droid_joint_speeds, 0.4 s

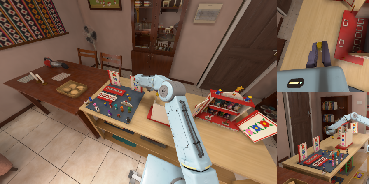R joints -29 58 23 65 -105 117 -88, 622 274 182, 30 -76 -58, -93 -37 0, 13. Torso joints 526. Base. Head 22 43. Camera 17 215 718, 68 27 -69, 37 -93 0

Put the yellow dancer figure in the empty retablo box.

[0.20, 0.09, -0.06, -0.04, 0.10, 0.30, 0.16, 1.00, -0.002, 0.000, 0.000, 0.000, 0.00, 0.00]
